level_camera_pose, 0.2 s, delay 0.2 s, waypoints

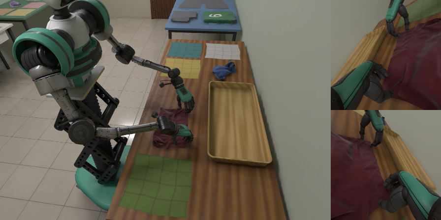R 47 873 752, 1 100 1, 80 -1 60, 38, tips 15 20 124, 21 73 125, 4 73 125, -13 74 122, -28 76 109. L 77 873 992, 0 100 0, -59 1 80, 38, tips 15 -21 124, 21 -73 125, 4 -73 125, -13 -74 122, -28 -76 110. Base. Camera 1680, -2 66 75, 100 3 0
R512718438501600501580499560038t500500500i500500500m500500500r500500500l500500500 L519718498500600500441501580038t500500500i500500500m500500500r500500500l500500500 B500500500

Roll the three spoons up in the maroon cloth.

R512721438501600500581499559038i500499500m499500500r500499500 L519721498501600499441501581038t500500501i499500500r500499500
